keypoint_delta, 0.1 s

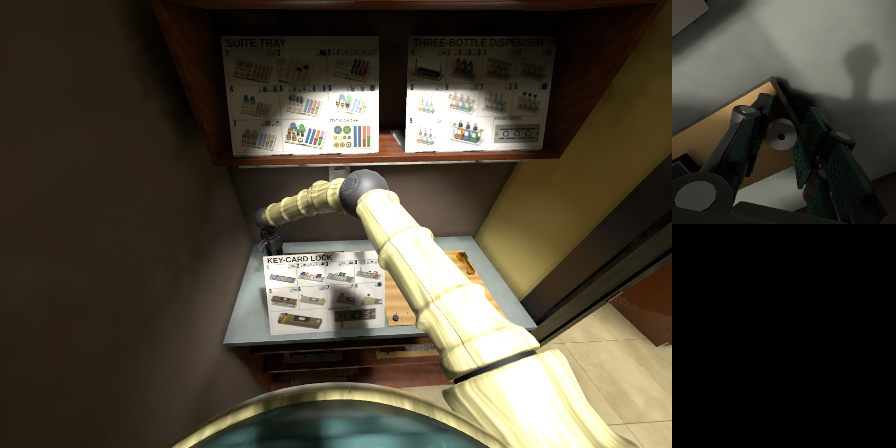R -269 780 671, 0 100 0, -73 0 68, 32. Base. Camera 845, 0 65 76, 100 0 0

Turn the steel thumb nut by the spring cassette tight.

R504499501512501521489501480 B500500500
